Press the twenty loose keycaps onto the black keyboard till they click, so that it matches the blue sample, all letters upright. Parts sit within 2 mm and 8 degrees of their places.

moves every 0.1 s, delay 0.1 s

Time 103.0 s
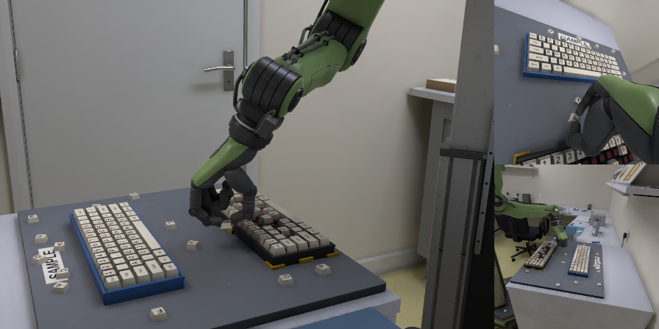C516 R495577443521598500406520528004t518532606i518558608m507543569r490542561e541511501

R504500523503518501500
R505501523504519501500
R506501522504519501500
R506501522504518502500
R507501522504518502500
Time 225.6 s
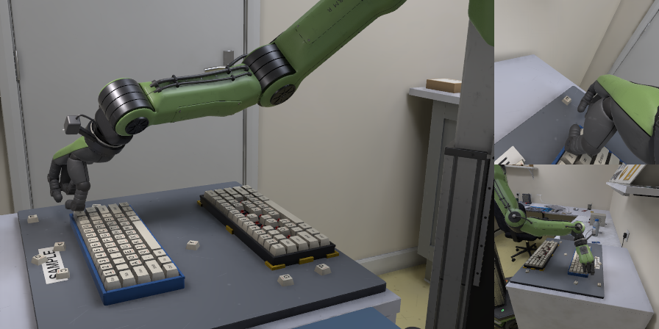C516 R424579461479597488430494572014t517526606i517568608m507543574r490540566e511527494

R501500498 B500500544
R501499497 B500500549
R501499498 B500500543
B500500528
R500500502
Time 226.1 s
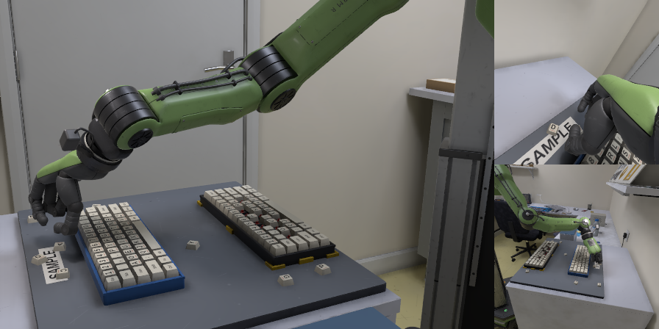C516 R429579431481597485420494560014t517526606i517568608m507543574r490540566e510527478

R499501503
hold
hold
hold
R497505498499499499500
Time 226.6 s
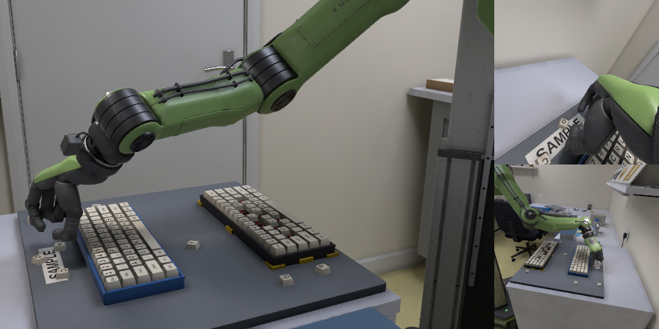C516 R429579431481597485420494560014t517526606i517568608m507543574r490540566e510527478

R493511496499499498500
R491514495499498498500
R492514495498498498500
R495513497
R499511499498499499500
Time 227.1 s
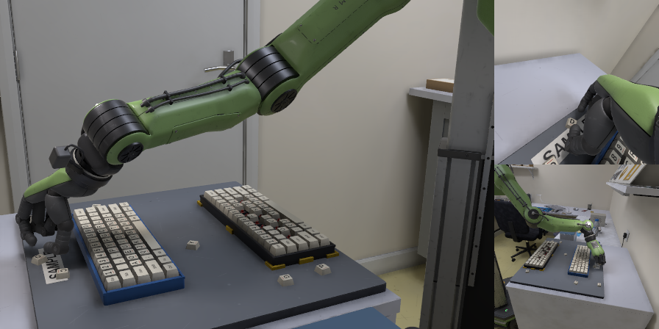C516 R426585428485597482418498558014t517526606i517568608m507543574r490540566e509527471

R500506500
R500502501
hold
hold
Rt501502500i501495500
hold
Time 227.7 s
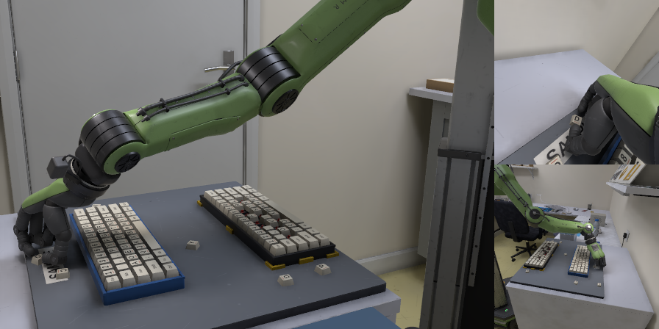C516 R426588428485597481418499557014t517526606i517567608m507543574r490540566e510527471

R500500500500500500500t500503500i501495500
Rt500503500i501495500
Ri500495500
Rt500503500i500495500
Rt500503500i500495500
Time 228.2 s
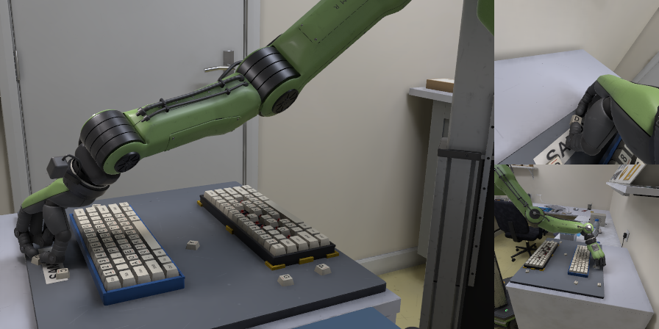C516 R426588428485597481418499557005t518531606i518559608m507543574r490540566e510527471

Rt500500499i500498499
R501500500m500500498r500500499
Rt500501499m500500497r500500498
Rr500500497
Rm500500498
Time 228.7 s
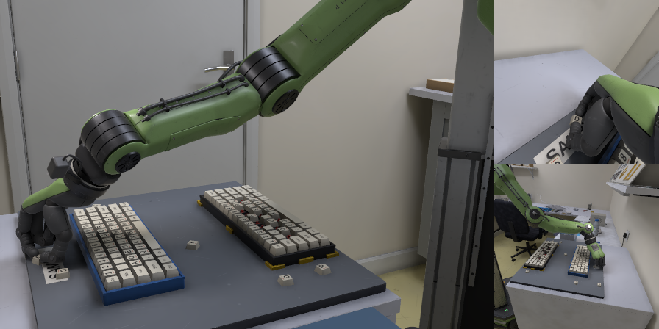C516 R426588428485597481418499557005t518531606i518558608m507543572r490540564e510527471

hold
hold
R500498500m500500499r500501499
R500497500i501497498
R500495500501500500500t500502499i501496498m500500498r500501499
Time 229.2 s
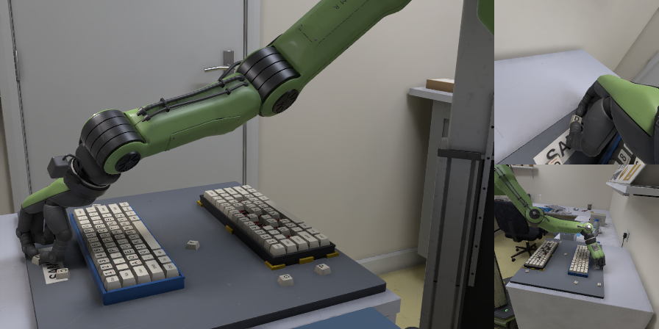C516 R426587428485597481418499557005t518531607i518558608m507543570r490541562e510527471

R500494500r500500499
R500493499501501500500
R500494500
R500496500
hold
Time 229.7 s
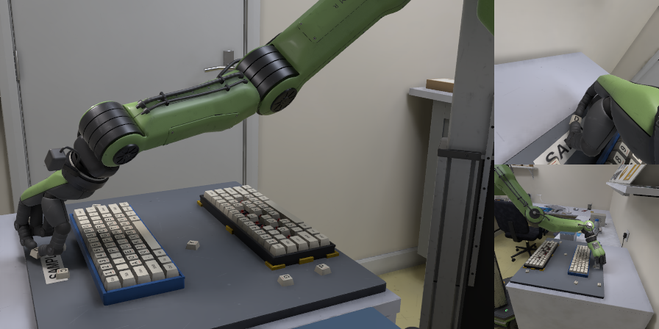C516 R426584428485597482419498558004t518531607i519558608m507543568r490541561e509526471

hold
hold
R500495500501500500500
R501491499
R502489499501499501500
R505489499502497502500
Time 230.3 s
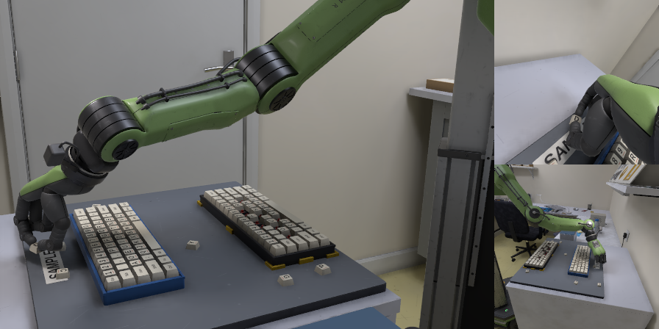C516 R426581428485597484418497558004t518531607i519558608m507543568r490541561e509526472

R508491498502494503500
R511495498501492504500
R513498497501491504500
R514498497501490504500
R516499498500490504500
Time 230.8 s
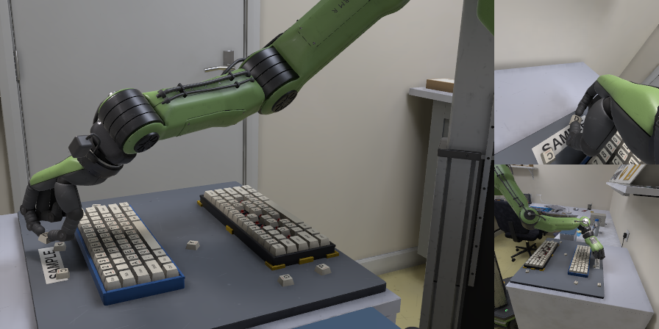C516 R431578427481597484412490547004t518532607i519558608m507543568r490541561e511528482

R518499498500490504500
R519499498500489503500
R520499499501489503500
R523500499501489503500
R524500499500488502500
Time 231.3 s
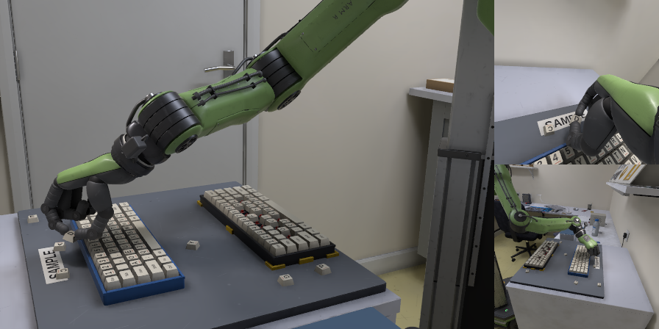C516 R441577427477596481406483528004t518532607i519558608m507543568r490541561e513528495

R526500500500488502500
R528500501500487501500
R531501501501487501500
R533501502501486500500
R535501502501486499500
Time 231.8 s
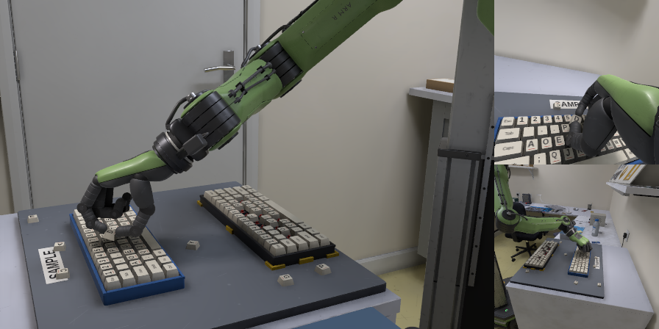C516 R456577428480595476402480505004t518532607i519558608m507543568r490541561e514523509

R537502503501486499500
R539502504501485498500
R541502505502484497500
R543503506502484496500t499502498i500497499
R544503508502484495500
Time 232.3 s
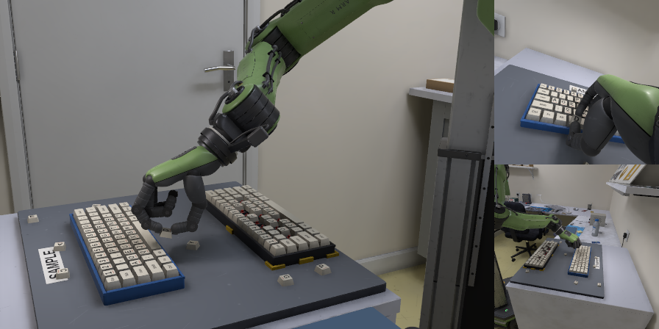C516 R479577430491596475405484474004t518532607i518558608m507543568r490541561e513514520

R546503509503484494500
R549503511503483494500
R548503513503483493500
R546503514503484493500
R539503513503487493500
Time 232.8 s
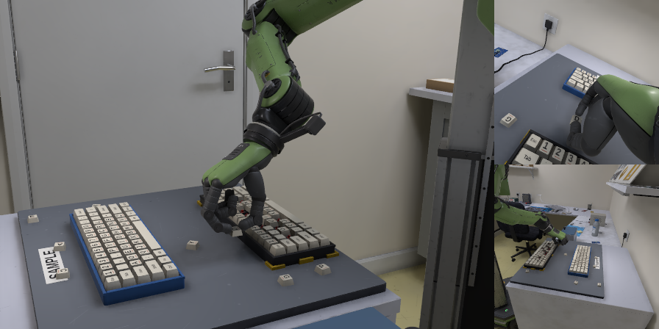C516 R502579435507598479414495449004t517532607i518559609m507543568r490541561e511503527

R530502511502491495500
R516500506501495497500
hold
R500500501
hold
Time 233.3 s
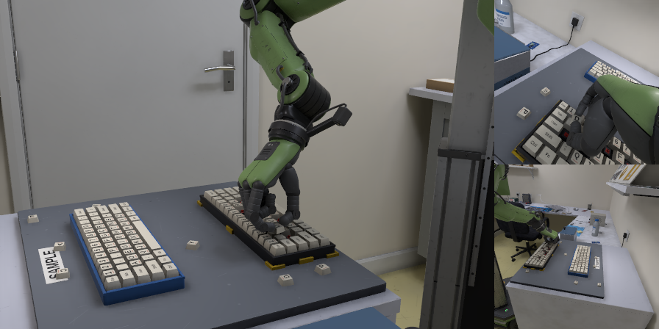C516 R513579439515597483421501439004t517532607i518559609m507543568r490541561e510499528

B500500499
B500500489
R500500500500500500500 B500500472
R500500501 B500500455
B500500445
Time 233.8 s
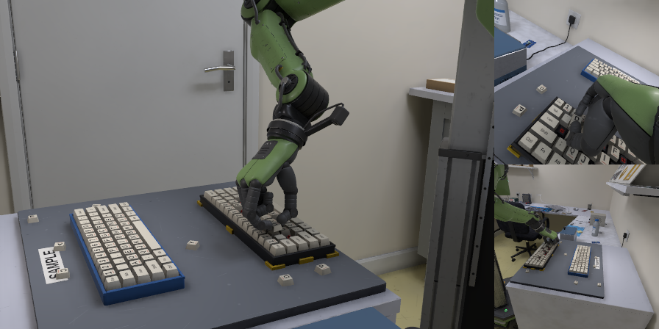C516 R511579444514597482418502443004t517532607i518559609m507543568r490541561e514499535

B500500445
B500500454
B500500471
hold
hold
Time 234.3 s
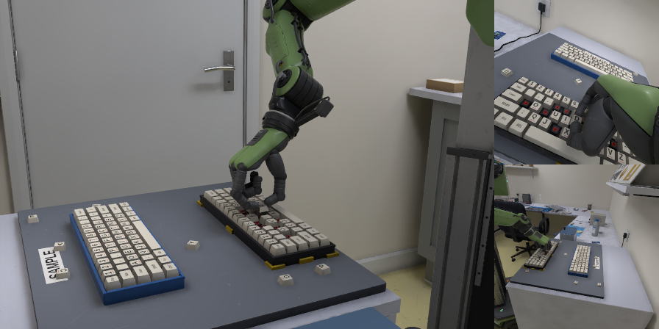C516 R507579462511597480410501457004t517532607i518559609m507543568r490541561e523499549

hold
hold
R501499500
hold
hold
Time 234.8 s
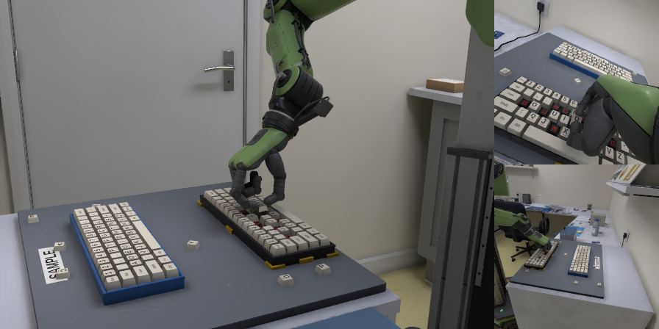C516 R507579462511597480410502457004t517532607i518559609m507543568r490541561e523499549

R500503500500500501500
R500505500501501502500
R501505500500501501500
R501504500499501500500
R500502500499501499500
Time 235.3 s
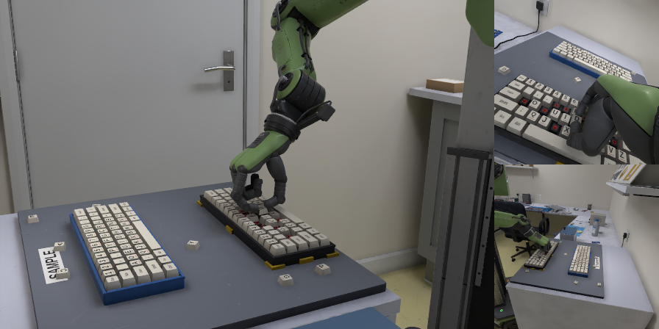C516 R507581462510598480409500458004t517532607i518559609m507543568r490541561e528504550

hold
hold
R499501500
hold
hold
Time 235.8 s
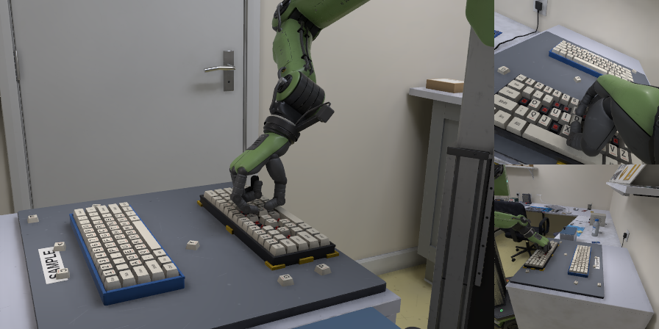C516 R507581462510597479409501458004t517532607i518559609m507543568r490541561e528504550

R500500500
hold
hold
R500501500
R500502500
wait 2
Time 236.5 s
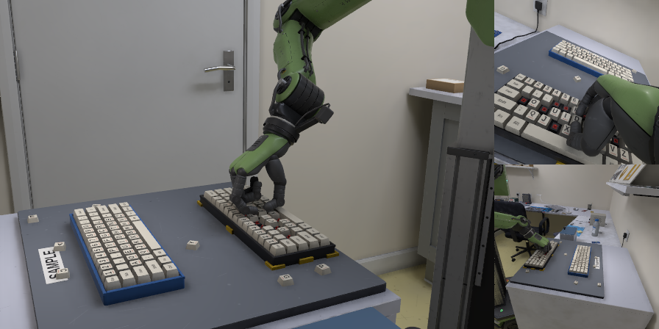C516 R507582462510597479409500458004t517532607i518559609m507543568r490541561e528504550

hold
Rt500501499i500498499
Rt500501500i500500501
R500500500t500498500i500502500
Rt500496501i500503500
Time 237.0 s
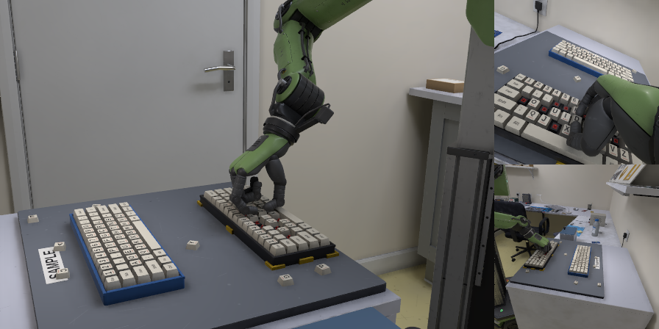C516 R507582462510597479409500458005t517532607i518559609m507543568r490541561e528504550

Rt500495500i500505500
Rt500494501i499508500m500500502r500500501
Rt500498499i499508499m500500504r500499503
Ri499507499m500500504r500499504
R500500501501499500500i500502499m500500503
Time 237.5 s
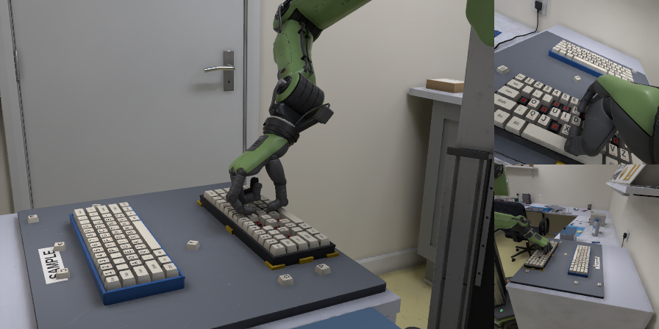C516 R507582462510597479409500458015t517526606i517569607m507543572r490540564e528504550

R503496503501496497500t500501500i500499500r500500502
R507493505501493494500i500497500
R511494506502494490500m500500501
R513497506503498488500
R510500503502499492500
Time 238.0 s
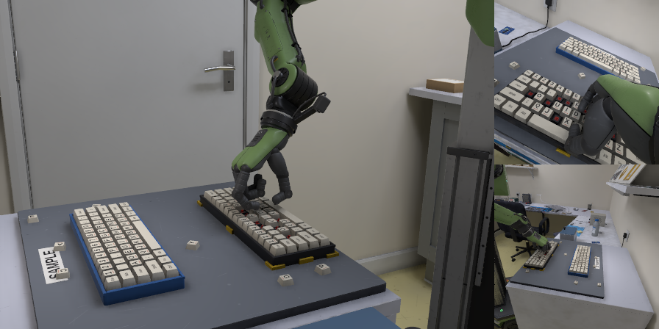C516 R511580465524596483413513452013t518527607i517567607m507543574r490540566e511485543

R504501501500499496500
R501502501499498499500
R500504501499497499500
R499505501499497499500
R498504501499497499500
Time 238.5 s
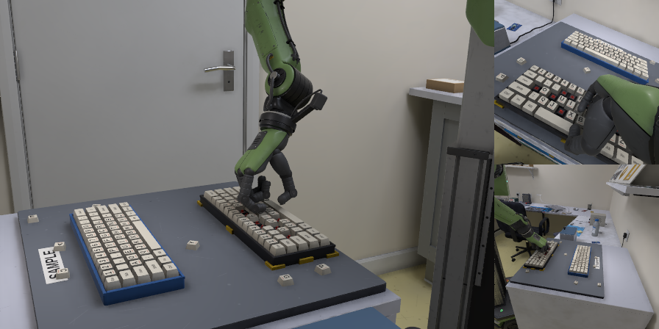C516 R512581465528594483416516448013t518527607i518566606m507543574r490540566e510483541

R499504501499498500500i500501502
R499505502499498500500
Ri499503504
Ri499505504
Ri499505505
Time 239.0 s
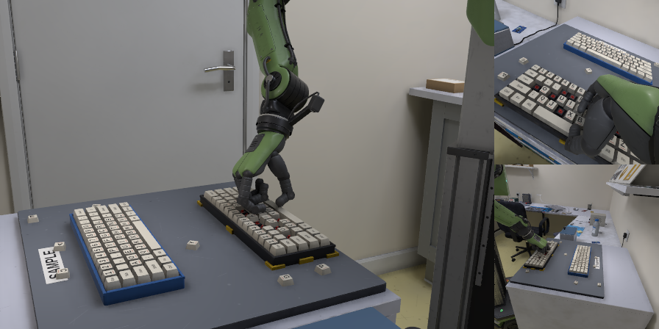C516 R512582465528594482417514446012t517527606i518564605m507543574r490540566e511485543

Ri499506506
Ri498507506
R500503503i498508506
R499503503502501498500i498509506
hold
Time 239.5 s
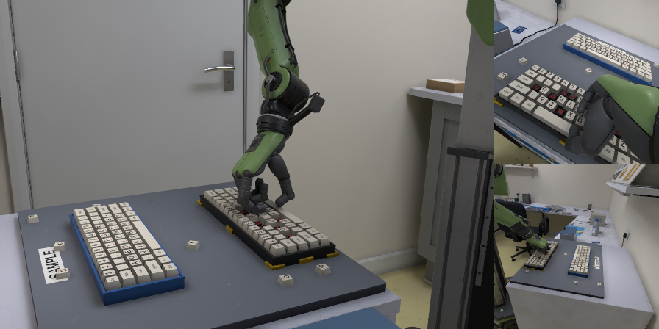C516 R512582465528594482417514446012t517527606i518564606m507543574r490540566e511485543

R499504503501500499500i498510506
R500504502500499498500i498510506
R502504501499497497500i498511506
R502504501i498512507
R502503501501499498500
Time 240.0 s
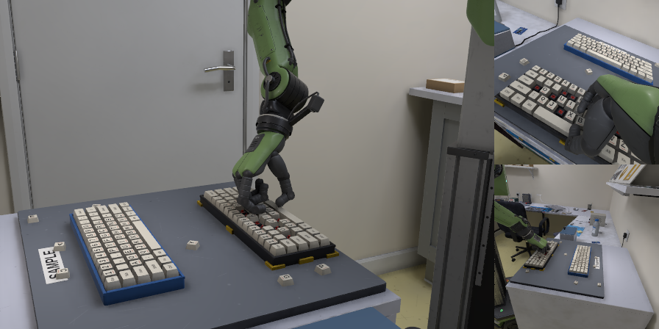C516 R512582465528594481418514445012t517527606i518564606m507543574r490540566e512486543

R503498501504503499500i497513508
R502493500505507500500i497514508
R496490498505509501500
R491488497504509501500i499508502
R494491497i501498498
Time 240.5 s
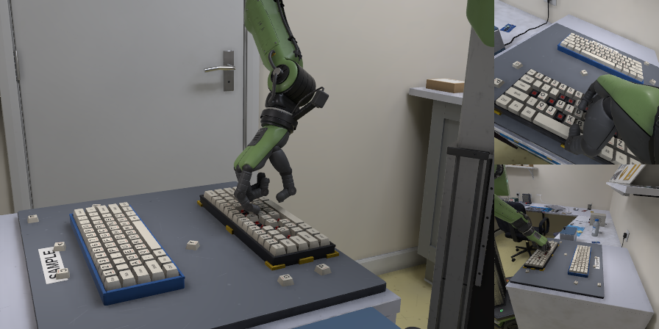C516 R510578464524596484411515456019t517527606i515578614m507543574r490540566e506481538

Ri502491495
Ri502491495
R501500501500500500500i501494497
hold
hold
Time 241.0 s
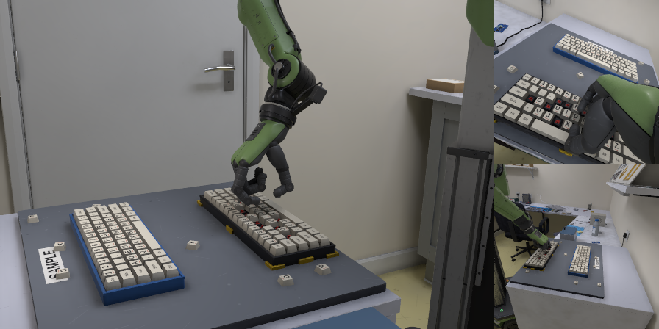C516 R510577464524596484411515457013t517527606i517567608m507543574r490540566e505479536

hold
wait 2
B500500505
B500500519
R500500499 B500500538
B500500552
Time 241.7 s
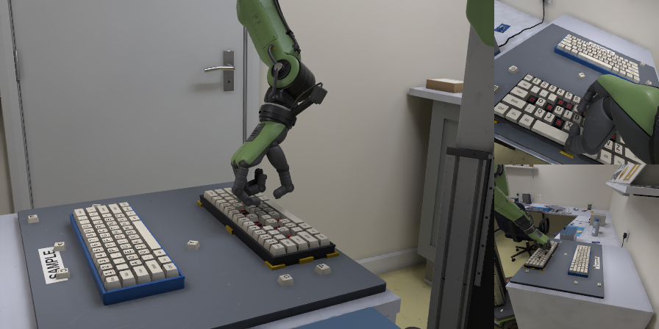C516 R511577460525596485412515454013t517527606i517567608m507543574r490540566e502479530

B500500556
B500500551
B500500537
B500500517
hold
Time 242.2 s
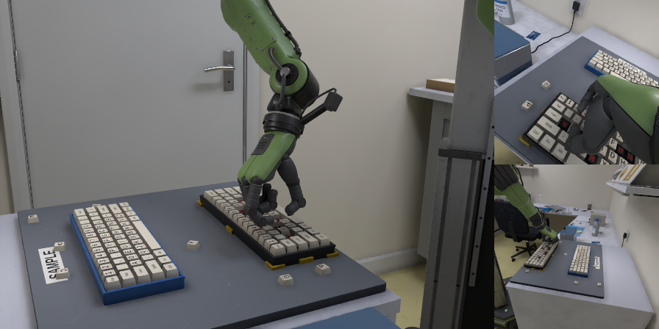C516 R515577441527596489422515440013t517527606i517567608m507543574r490540566e495479511

R500500501
hold
hold
hold
R489501494498501500500
